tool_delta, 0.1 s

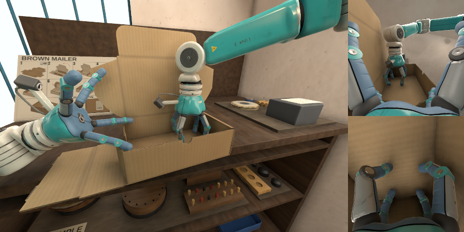R 46 188 340, 1 100 1, 56 -1 83, 67, tips 0 -40 123, 38 0 123, 0 40 123, -40 0 123. L -114 65 245, 91 -35 23, -5 -64 -77, 126, tips 0 94 108, 93 0 110, 0 -97 108, -91 0 113. Base. Head -5 21. Camera 203, 0 35 94, 100 0 0

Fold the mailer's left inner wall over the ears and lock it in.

R497504515500500501509t500498501i506500501m500507499r498500502 L507505502501499500500t500500500i501500499m500493486r487500481
